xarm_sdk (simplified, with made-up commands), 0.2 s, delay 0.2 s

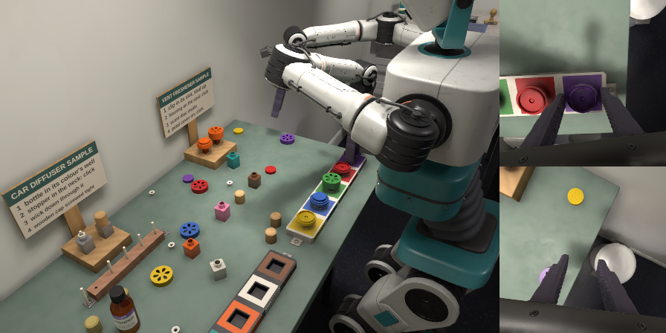R 596 -160 888, 21 8 -97, 39 -92 1, 48. L 283 -111 847, 0 0 -100, 19 -98 0, 60. Base. Camera -110 881 1538, 51 -64 -58, -80 -60 -5
right.set_servo_cartesian([595.8, -160.1, 887.5, 179.7, -13.3, 22.8])
right.set_gripper_position(318)
left.set_servo_cartesian([282.7, -111.2, 847.2, -179.8, -0.2, 10.8])
left.set_gripper_position(400)
base.move(0.0, 0.0, 0.0)

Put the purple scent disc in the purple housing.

right.set_servo_cartesian([595.7, -159.9, 887.9, 179.6, -13.3, 22.8])
left.set_servo_cartesian([282.4, -111.0, 850.5, -179.8, -0.2, 11.3])
base.move(0.0, 0.1, 0.0)
